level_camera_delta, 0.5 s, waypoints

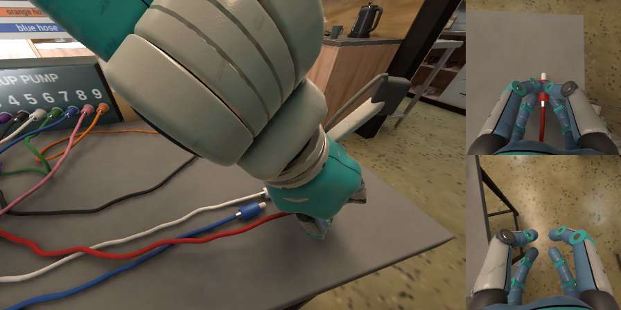R 469 -9 283, -3 80 59, 74 42 -53, 25, tips 0 -19 123, 19 0 123, 0 19 123, -19 0 123. L 123 183 133, 61 76 22, 74 -45 -49, 9, tips 0 5 122, 6 0 121, 0 -17 122, -18 0 122. Base. Head 3 39. Camera 227, 0 63 78, 100 0 0

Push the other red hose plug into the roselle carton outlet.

R500500500500500500501t500500500m500500500r499500500 L500477500500500500491t500484489i479500485m500523487r523500487 B500500500 E501499
